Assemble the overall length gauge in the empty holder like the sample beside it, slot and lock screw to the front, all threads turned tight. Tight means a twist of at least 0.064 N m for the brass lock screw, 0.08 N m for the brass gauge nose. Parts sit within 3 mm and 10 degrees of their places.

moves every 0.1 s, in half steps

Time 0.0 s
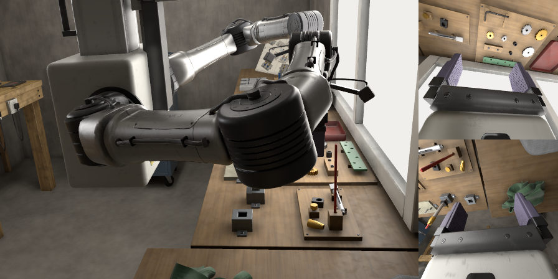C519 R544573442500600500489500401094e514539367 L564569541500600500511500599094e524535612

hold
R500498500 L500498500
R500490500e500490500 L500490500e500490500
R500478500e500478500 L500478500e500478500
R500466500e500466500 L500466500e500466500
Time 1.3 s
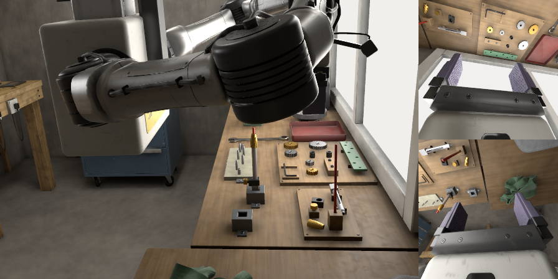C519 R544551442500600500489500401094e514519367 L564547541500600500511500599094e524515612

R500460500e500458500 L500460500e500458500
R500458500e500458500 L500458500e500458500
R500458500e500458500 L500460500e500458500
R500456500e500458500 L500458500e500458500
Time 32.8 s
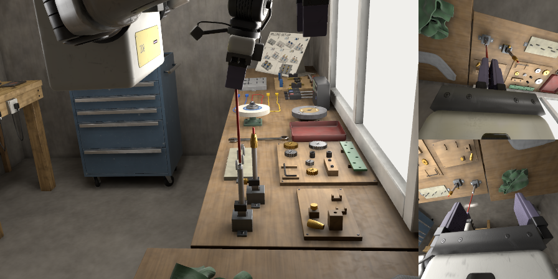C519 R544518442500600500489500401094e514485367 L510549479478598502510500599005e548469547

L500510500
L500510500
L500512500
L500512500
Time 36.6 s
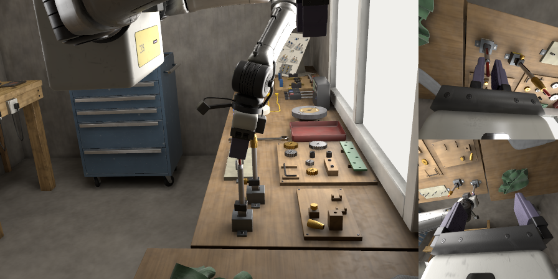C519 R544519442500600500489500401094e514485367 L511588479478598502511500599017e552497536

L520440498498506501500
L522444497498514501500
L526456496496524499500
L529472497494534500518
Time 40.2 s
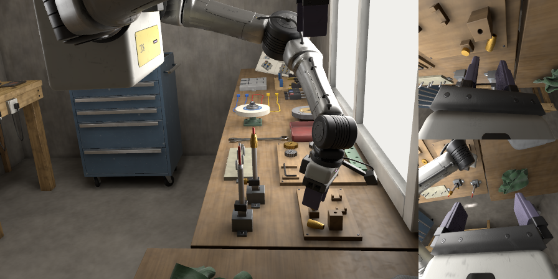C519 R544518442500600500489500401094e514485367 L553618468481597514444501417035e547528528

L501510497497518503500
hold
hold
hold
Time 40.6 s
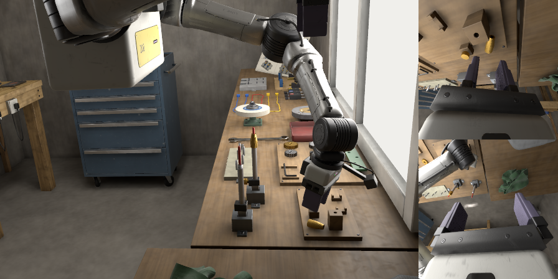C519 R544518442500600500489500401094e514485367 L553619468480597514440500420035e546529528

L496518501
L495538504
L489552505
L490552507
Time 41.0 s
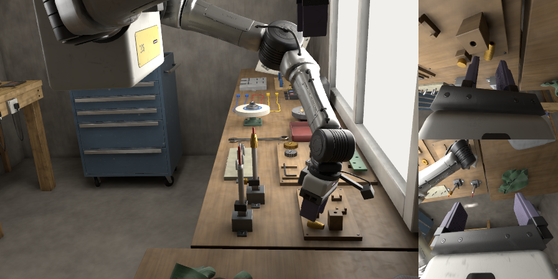C519 R544518442500600500489500401094e514485367 L552627469480597514440500420035e545534527

L492544507
L493534504
L496518501e496506493
hold
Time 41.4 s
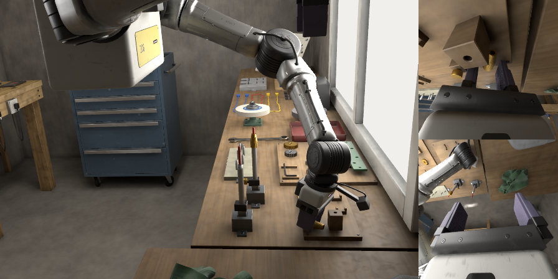C519 R544519442500600500489500401094e514485367 L551633470481597514440500420035e542538526

hold
L500500500500500500474
hold
hold
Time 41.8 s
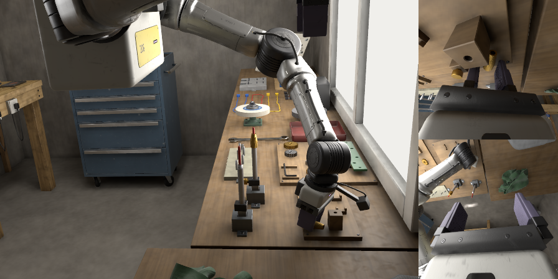C519 R544518442500600500489500401094e514485367 L551633470481597514440500420026e542538525

hold
hold
hold
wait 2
L500482500
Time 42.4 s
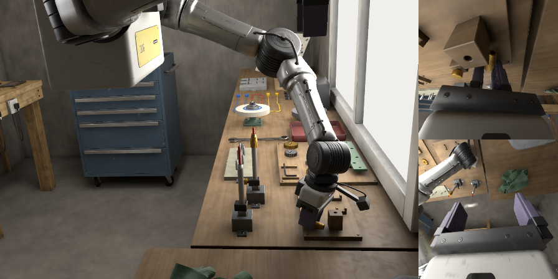C519 R544518442500600500489500401094e514485367 L551633470481597514440500420018e542538525

L497466499499502498500
L494454495495504491500
L486452490490508487500
L476440484483514478500
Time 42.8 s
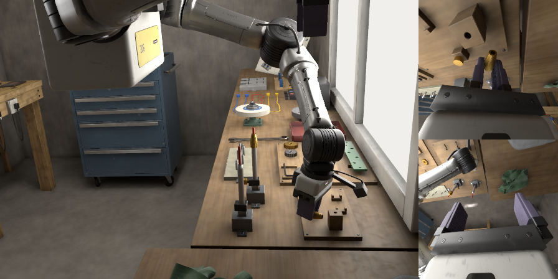C519 R544518442500600500489500401094e514485367 L549625469486598511437500422018e546531529

L470428478477520472500e526424521
L465418475473522467500
L461416475470522463500
L460418479470518463500
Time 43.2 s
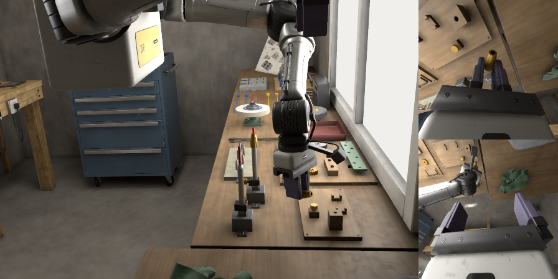C519 R544518442500600500489500401094e514485367 L542608464510599493427503432018e551515533

L464420486468514464500
L468420491468510464500
L467418494467506460500
L466416498464502459500
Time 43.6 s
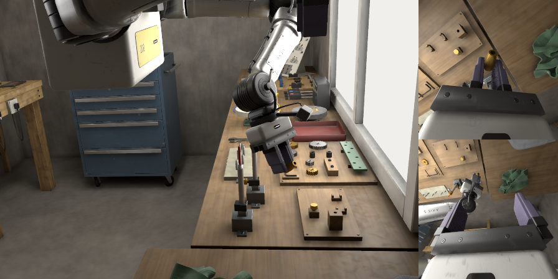C519 R544518442500600500489500401094e514485367 L535591462534589469423508437018e552509538

L466416504460500458500
L464424513458498461500
L462440520459498463500
L462462525462496466500
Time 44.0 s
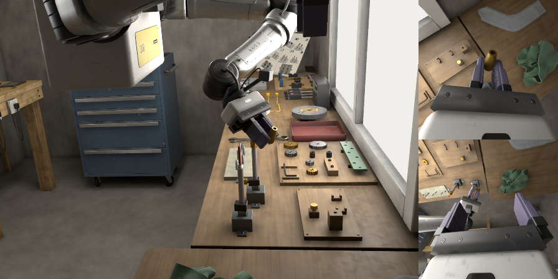C519 R544518442500600500489500401094e514485367 L527575464556563447426510434018e552513543

L461482531464496471500e488572521
L461504535466498477500e478598543
L460522540469500482500e463616564
L460532540474500485500e452618576
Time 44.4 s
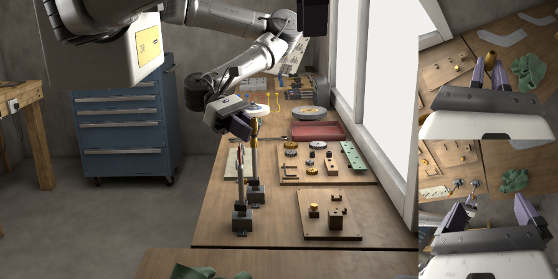C519 R544519442500600500489500401094e514485367 L519574471565538435428505431018e548531552

L466536538479500488500e445604578
L474536531483500493500e447582571
L480530523488500495500e457558555
L489516512493500498500e474532531
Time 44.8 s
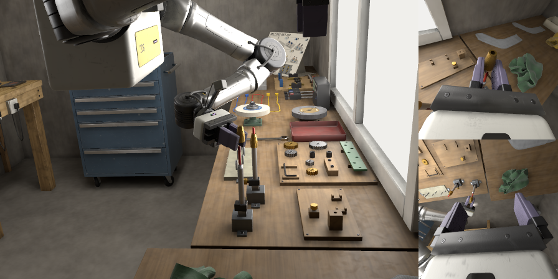C519 R544519442500600500489500401094e514485367 L513581478567526431428500430018e537549566

L495506504
hold
hold
hold
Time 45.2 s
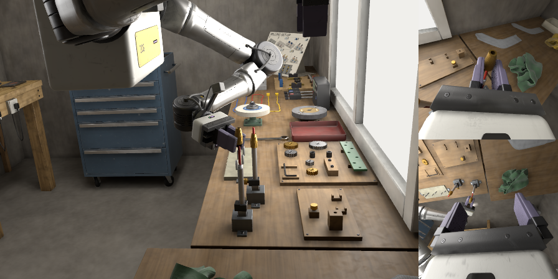C519 R544519442500600500489500401094e514485367 L512582478567525430428500430018e536550567

L502504499e496504508
L502508499e488512514
L500512500e484516517
L500512500499502498500e484516515
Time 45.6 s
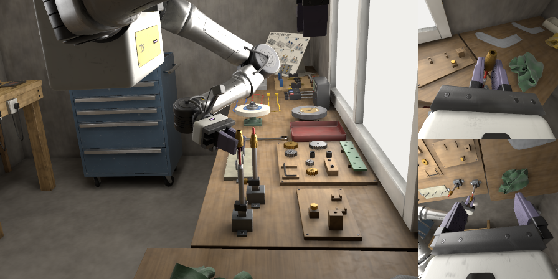C519 R544518442500600500489500401094e514485367 L512584478567525430428500431018e534552569

L500512500e484514515
L501512502500500500500e484516515
L500512500e483516514
L500512500e483516514
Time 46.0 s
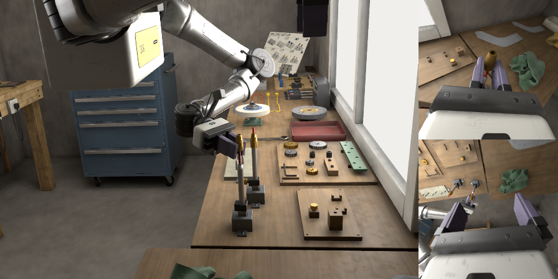C519 R544519442500600500489500401094e514485367 L512586478567525430428500431018e531555573

L500512500
L500512500
L500510500e491508505
L500510500e485512511
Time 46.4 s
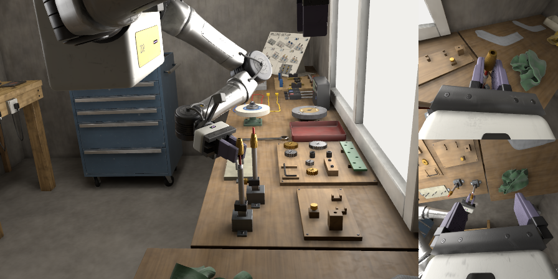C519 R544518442500600500489500401094e514485367 L512589478567525430428500431018e529557574

L500512500e481514514
L500512500e483514512
L500512500e488510508
L500512500
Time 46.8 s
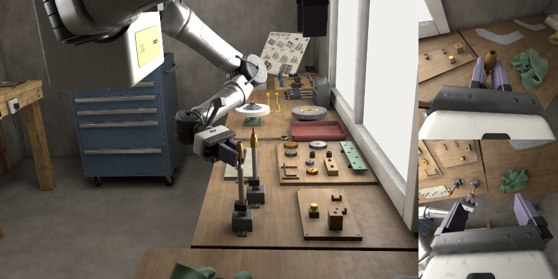C519 R544519442500600500489500401094e514485367 L512591478567525430428500431018e526560576

L502512499
L500512500
L498512501
L498512501
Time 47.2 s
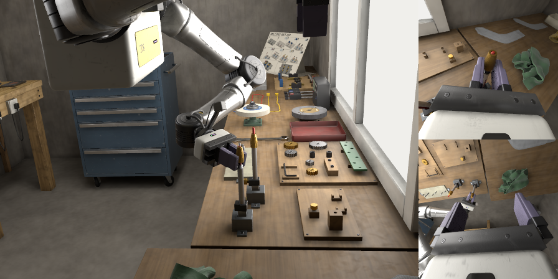C519 R544518442500600500489500401094e514485367 L512594478567525430428500431018e525561576

L500512500
L500512500
L500510500
L500510500
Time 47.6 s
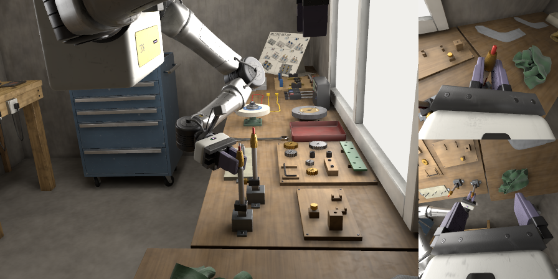C519 R544519442500600500489500401094e514485367 L512596478567525430428500431018e524562576

hold
hold
L500500500
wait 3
L500500500500500500511
hold
hold
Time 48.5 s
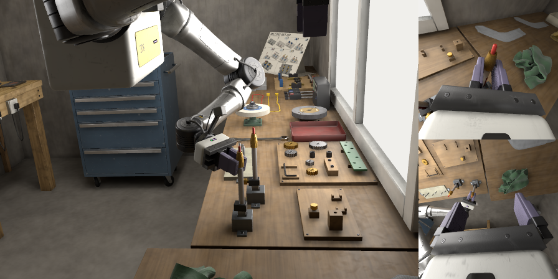C519 R544518442500600500489500401094e514485367 L512597478567525430428500431023e524562576

hold
hold
L500500500509500508500
L500500500517500516500
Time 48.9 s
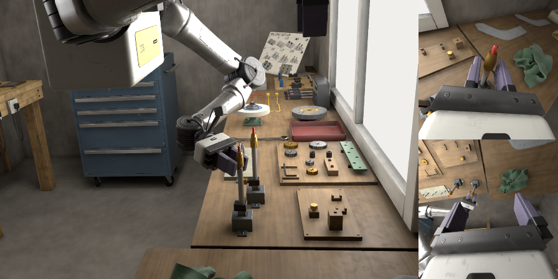C519 R544519442500600500489500401094e514485367 L512597478566530431428500431029e524561576

L501498502527500525500
L499498503533500534500
L498496501542500541500
L498496501545500545500e548456460
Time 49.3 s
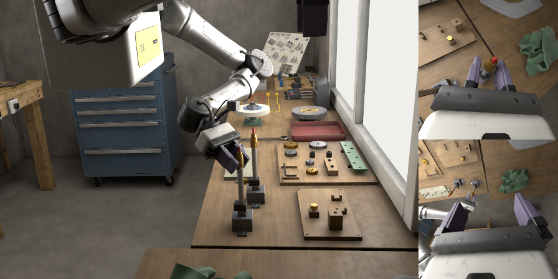C519 R544519442500600500489500401094e514485367 L512596478555561443428500431029e530556574

L498498501548500546500
L499500503548500548500
L498500501548500548500
L498498501548500548500
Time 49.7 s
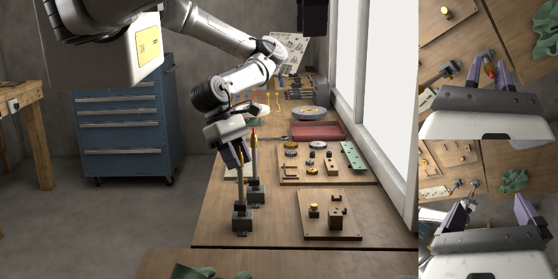C519 R544518442500600500489500401094e514485367 L512596479529591469428500431029e539546564

L498498501545500545500
L498500501542500539500
L498500501533500532500
L498498501525500526481
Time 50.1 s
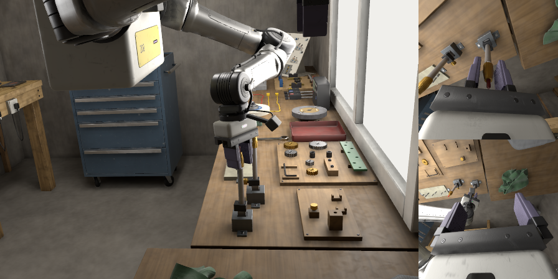C519 R544518442500600500489500401094e514485367 L512596478505600495428500431029e544540555

L499500503515500516500
L500500500
hold
hold
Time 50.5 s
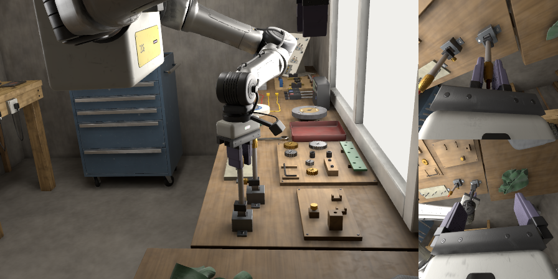C519 R544518442500600500489500401094e514485367 L512595479500600500428500431018e545539553

hold
L500500500500502500500
L500500500500532500500
L500502500500572500500
L500502500500598500500
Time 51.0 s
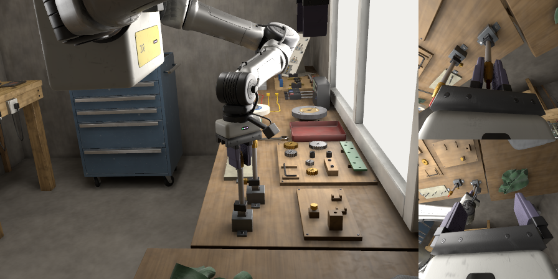C519 R544518442500600500489500401094e514485367 L512595478500600500409500458018e546536552

L500502500500602500500
L500502500500586500500
L501502502500566500510
L501502502500542500507
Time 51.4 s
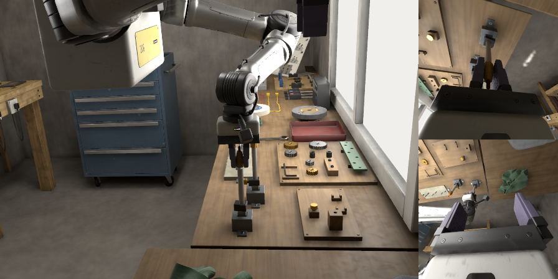C519 R544519442500600500489500401094e514485367 L512596479500600500401500514018e549528548

hold
L500500500500474500500
L499500498500430500500e488536516
L500500500500402500500
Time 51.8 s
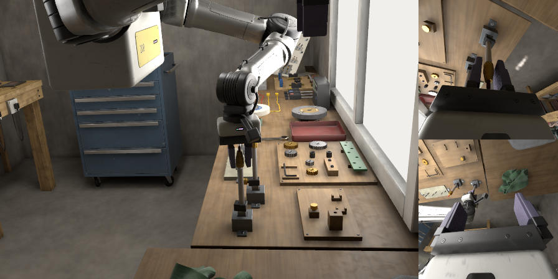C519 R544518442500600500489500401094e514485367 L512596479500600500401500486025e548530549

L498500501500396500500
L500500500499396498500
L500500500499396498500
L500500500500396500500
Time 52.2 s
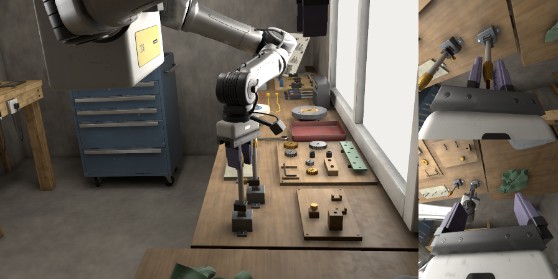C519 R544518442500600500489500401094e514485367 L512596479500600500437500422025e544539553

L500500500500396500500
L500500500500396500500
L500500500500396500500e468552512
L500500500500396500500
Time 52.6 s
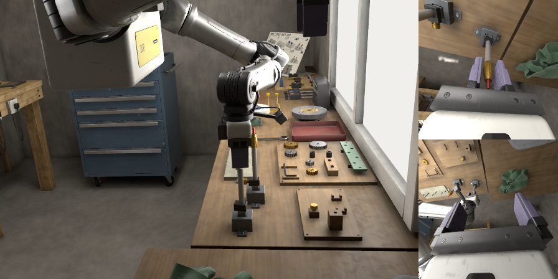C519 R544518442500600500489500401094e514485367 L512595479500600500506500400025e539549556

L500502500500398500500
L500500500502412499500
L500500500502432499485
L499500498500458500500
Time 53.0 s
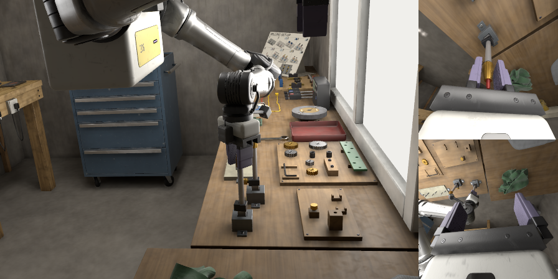C519 R544518442500600500489500401094e514485367 L512596479500600500560500420025e533557557

hold
L500500500500526500500
L500500500500572500500
L500500500500598500500
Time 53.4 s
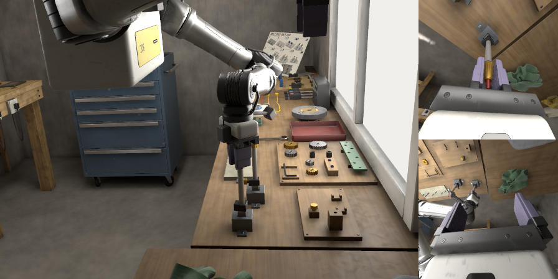C519 R544518442500600500489500401094e514485367 L512596479500600500535500406018e535555557

L500500500500604500500
L500500500500604500500
L500500500500604500500
L500500500500604500500
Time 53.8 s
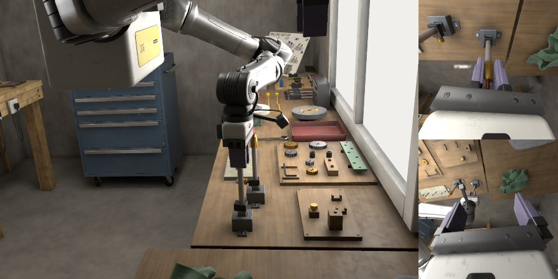C519 R544519442500600500489500401094e514485367 L512596479500600500462500407018e541545555

L500500500500604500500
L500500500500606500500
L500500500500606500500
L500500500500604500500
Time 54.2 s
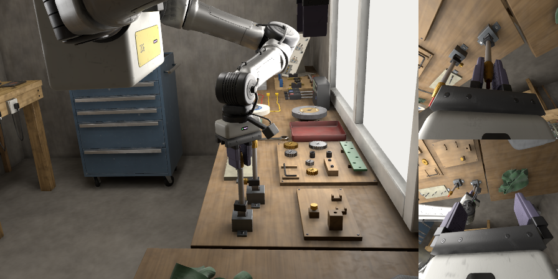C519 R544519442500600500489500401094e514485367 L512596479500600500409500458018e546535551

L500500500500602500500
L500500500500588500500e511470488
L500500500500566500510
L500500500500540500507
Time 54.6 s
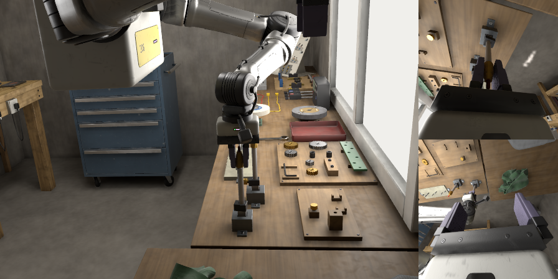C519 R544519442500600500489500401094e514485367 L512596479500600500401500514018e549528548

L500500500500520500500
L500500500500508500500
hold
hold
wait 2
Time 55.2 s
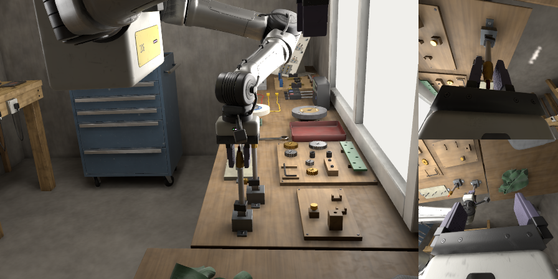C519 R544518442500600500489500401094e514485367 L512596479500600500402500520025e549527548

L500500500500458500500
L500500500500416500500
L500500500498396501500
L502500499500396500500
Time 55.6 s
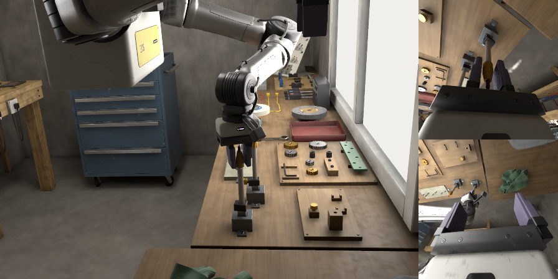C519 R544518442500600500489500401094e514485367 L512596479500600500404500473025e547533550

L500500500500396500500
L500500500500396500500
L500500500500396500500
L500502500500396500500
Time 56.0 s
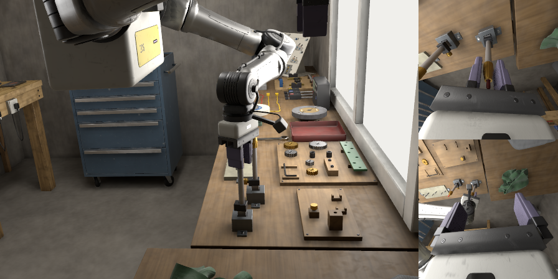C519 R544518442500600500489500401094e514485367 L512595479500600500448500415025e543542554

L500502500500396500500
L500500500500396500500e468552512
L500500500502396499500
L498500501502400499500
